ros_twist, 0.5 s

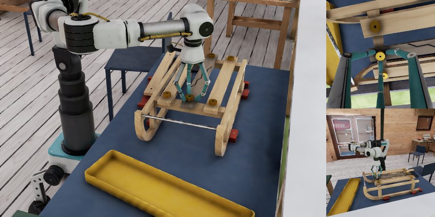R 602 -264 191, 0 0 -100, 68 73 0, 37, tips 0 -25 199, 22 13 200, -21 13 199. Base. Camera 795 -1445 907, -20 82 -54, 97 24 1

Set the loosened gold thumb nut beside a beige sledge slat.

twist: {linear: {x: 0.000, y: 0.000, z: 0.000}, angular: {x: 0.00, y: 0.00, z: 0.36}}
gripper: {position: 0.024}
thumb: {thumb_x: 0.000, thumb_y: 0.008, thumb_z: 0.001}
index: {index_x: -0.014, index_y: -0.008, index_z: 0.000}
middle: {middle_x: 0.012, middle_y: -0.009, middle_z: 0.000}
cmd_vel: {linear: {x: 0.000, y: 0.000}, angular: {z: 0.000}}
